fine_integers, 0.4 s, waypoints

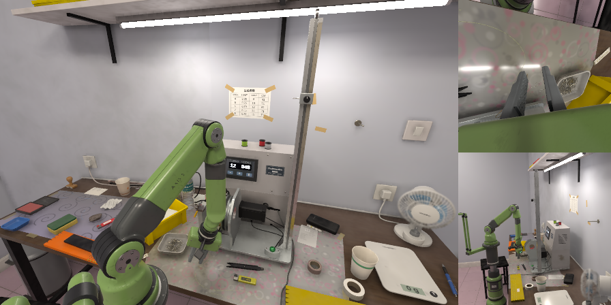R 202 146 29, -30 20 -93, -86 36 35, 28. Camera 45 -399 666, 45 82 -36, 88 -48 0
20213,14580,2872,16223,-24709,-5047,2821

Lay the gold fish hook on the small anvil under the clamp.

23342,16169,2835,10816,-29019,-6363,2879
